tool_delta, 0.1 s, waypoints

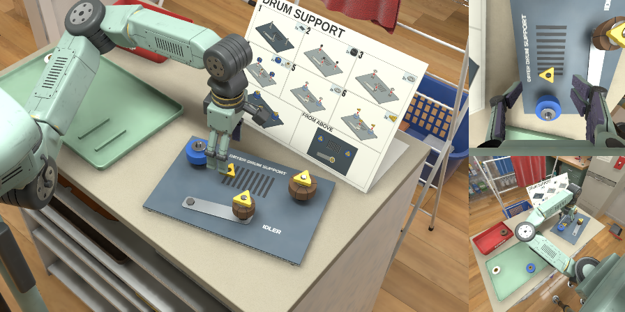R -12 903 863, -1 100 0, -41 0 -91, 87. Base. Camera 980, 0 73 68, 100 0 0

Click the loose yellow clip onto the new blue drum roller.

R505500525500501500500 B501500500
